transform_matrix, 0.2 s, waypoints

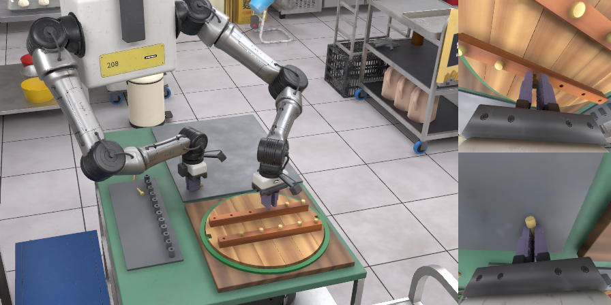R 220 126 860, 0 0 -100, 100 0 0, 6. L 498 234 928, 0 0 -100, 0 -100 0, 11. Base. Camera 1705 -666 1982, -73 46 -51, 52 85 1
right matrix: -0.001 1.000 -0.002 0.220 1.000 0.001 -0.002 0.126 -0.002 -0.002 -1.000 0.860; gripper: 0.006
left matrix: 1.000 0.003 0.001 0.498 0.003 -1.000 -0.002 0.234 0.001 0.002 -1.000 0.928; gripper: 0.011
base: 0.000 0.000 0.000

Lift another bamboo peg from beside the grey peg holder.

right matrix: -0.002 1.000 -0.003 0.220 1.000 0.002 -0.003 0.126 -0.003 -0.003 -1.000 0.860; gripper: 0.000
left matrix: 1.000 0.004 0.001 0.497 0.004 -1.000 0.000 0.234 0.001 0.000 -1.000 0.926; gripper: 0.024
